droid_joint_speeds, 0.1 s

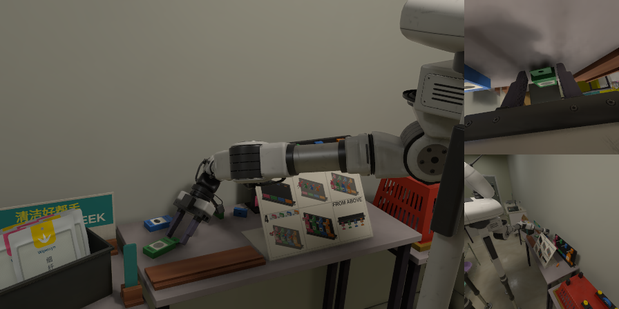R joints -36 80 111 68 124 97 45, 820 172 19, -7 69 -72, -100 -9 0, 48. Torso joints 630. Base. Camera -145 892 702, 68 -65 -34, -68 -73 4

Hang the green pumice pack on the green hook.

[0.00, 0.00, 0.00, 0.00, 0.00, 0.00, 0.00, 0.75, 0.000, 0.000, 0.000, 0.00]
